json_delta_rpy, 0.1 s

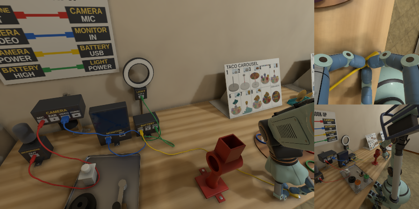R 155 -290 5, -34 -31 -89, -91 34 23, 9, tips 0 -11 132, 10 6 131, -13 7 133. Base. Camera 106 182 486, 78 -26 -56, -32 -95 0

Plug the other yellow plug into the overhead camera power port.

{"arm": {"grip": 0.00, "index": {"index_x": -1.1, "index_y": -0.7, "index_z": 0.3}, "middle": {"middle_x": 1.7, "middle_y": -1.7, "middle_z": -1.3}}}
